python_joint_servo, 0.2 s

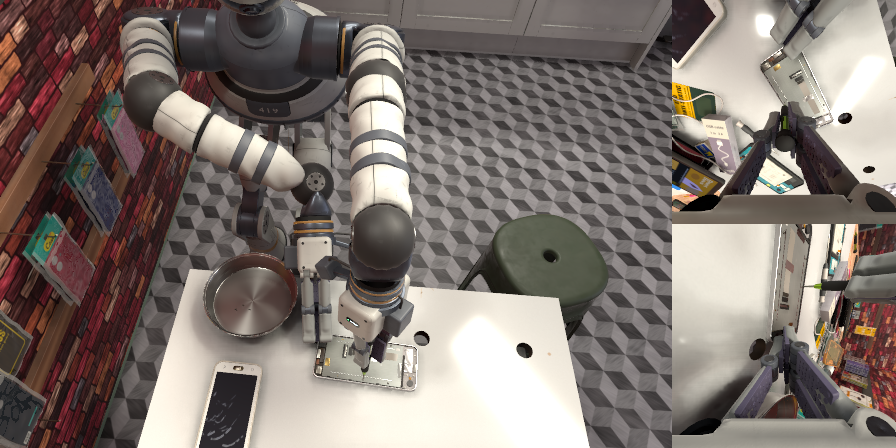R joints 138 -16 65 74 54 64 10, 579 156 23, 82 11 -55, 55 8 83, 0. L joints 150 -2 -10 30 10 -81 52, 631 231 90, 16 0 -99, -82 56 -13, 10. Torso joints 308. Camera 891 196 745, -59 -3 -81, -8 100 2
right.servo_j([2.403, -0.274, 1.139, 1.292, 0.942, 1.123, 0.178])
right.gripper.move(0.000)
left.servo_j([2.614, -0.028, -0.182, 0.520, 0.180, -1.416, 0.906])
left.gripper.move(0.010)
torso.move(0.308)

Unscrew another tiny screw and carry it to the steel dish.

right.servo_j([2.398, -0.276, 1.138, 1.285, 0.949, 1.120, 0.170])
left.servo_j([2.613, -0.027, -0.183, 0.508, 0.180, -1.426, 0.909])
left.gripper.move(0.000)
